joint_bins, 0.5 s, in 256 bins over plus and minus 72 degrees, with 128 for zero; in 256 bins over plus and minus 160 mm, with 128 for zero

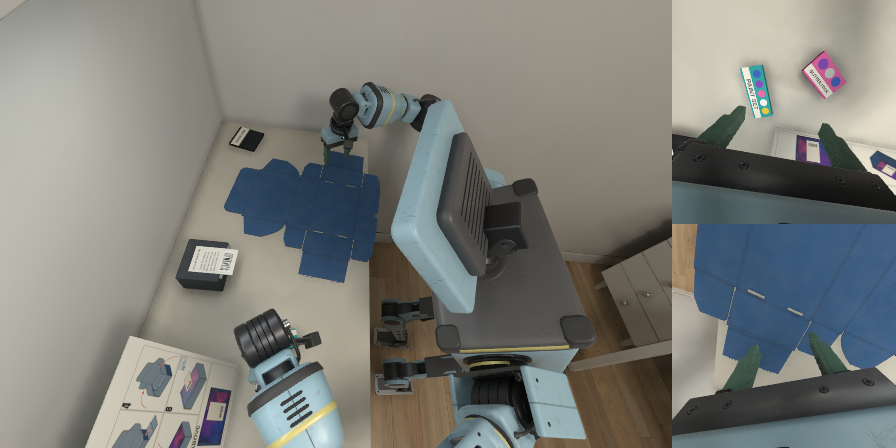R joints 137 84 -91 109 96 -102 85, 421 -479 98, -1 0 -100, 86 51 0, 67. L joints 147 36 -104 94 -70 90 -125, 536 185 136, 0 0 -100, 1 100 0, 102. Torso joints 331. Base. Camera 470 298 863, -7 -55 -83, -99 -5 11

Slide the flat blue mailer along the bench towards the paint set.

118 148 129 113 119 134 142 154 128 128 128 128 128 128 128 236 128 128 128 128
